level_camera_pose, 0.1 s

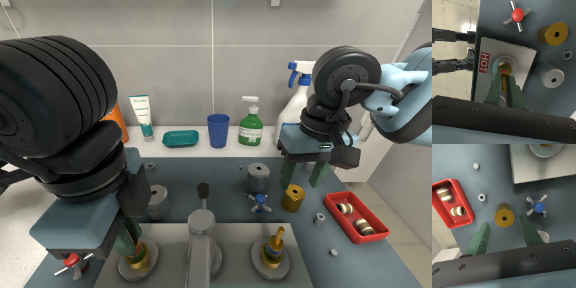R 171 272 253, 0 100 0, -100 0 -8, 54. L -122 252 127, 0 100 0, 0 0 100, 13. Base. Camera 360, 0 58 82, 100 0 0
R543568313500600500400500492054 L470563282500600500500500600013 B500500500

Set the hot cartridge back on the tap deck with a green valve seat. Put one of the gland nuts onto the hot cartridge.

L469564282500600500500500600022
